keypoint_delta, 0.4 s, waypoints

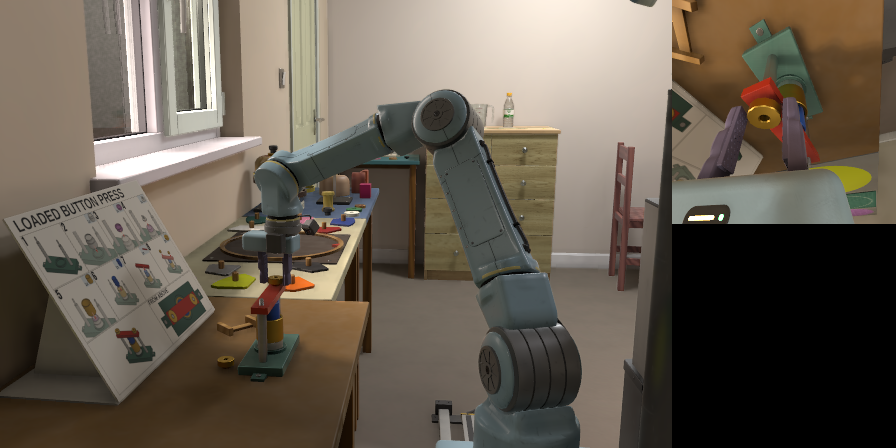R -101 353 1268, 0 100 0, 94 0 -35, 37. Camera 491, 0 19 98, 100 1 0

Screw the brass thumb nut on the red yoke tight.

R498500511501501457497501546
